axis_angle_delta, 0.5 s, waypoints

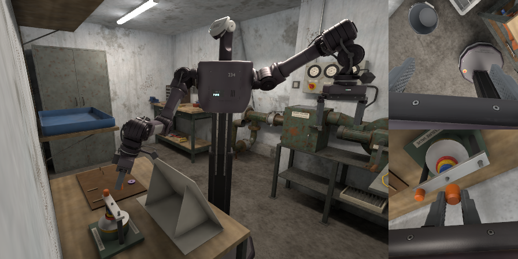R 613 -374 1039, 10 -34 -94, 95 32 -1, 21. L 500 376 1266, 0 0 -100, 0 -100 0, 110. Base. Camera 1223 -33 1410, -96 -11 -25, -12 99 0

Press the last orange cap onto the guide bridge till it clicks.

right position: 4.3 0.7 -4.2; rotation: 0.73 0.11 -0.68 4.7; gripper: 0.0
left position: -0.1 0.0 0.1
base: 0.0 0.0 0.0
